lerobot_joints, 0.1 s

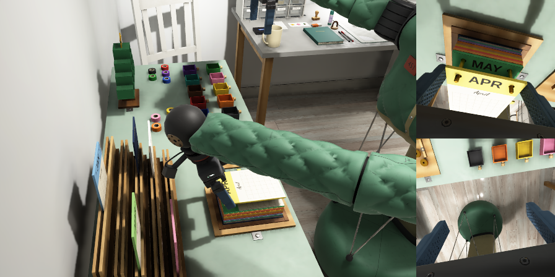R joints 107 52 -78 120 -68 106 -108, 608 -206 314, 0 0 -100, 0 -100 0, 110. L joints 97 36 -99 82 -68 103 -137, 825 200 78, -42 3 -91, -7 -100 0, 104. Torso joints 524. Camera 1006 752 684, -19 -76 -62, -97 24 1
{"right_j1.pos": 106.7, "right_j2.pos": 52.1, "right_j3.pos": -78.2, "right_j4.pos": 119.7, "right_j5.pos": -68.4, "right_j6.pos": 106.0, "right_j7.pos": -108.3, "right_grip.pos": 100, "left_j1.pos": 96.6, "left_j2.pos": 35.6, "left_j3.pos": -99.2, "left_j4.pos": 82.3, "left_j5.pos": -67.6, "left_j6.pos": 103.4, "left_j7.pos": -136.7, "left_grip.pos": 95, "t1.pos": 524.3}

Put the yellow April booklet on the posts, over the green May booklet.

{"right_j1.pos": 106.7, "right_j2.pos": 52.1, "right_j3.pos": -78.2, "right_j4.pos": 119.7, "right_j5.pos": -68.4, "right_j6.pos": 106.0, "right_j7.pos": -108.3, "right_grip.pos": 100, "left_j1.pos": 95.7, "left_j2.pos": 35.6, "left_j3.pos": -99.4, "left_j4.pos": 82.3, "left_j5.pos": -68.3, "left_j6.pos": 102.7, "left_j7.pos": -136.9, "left_grip.pos": 91, "t1.pos": 524.4}
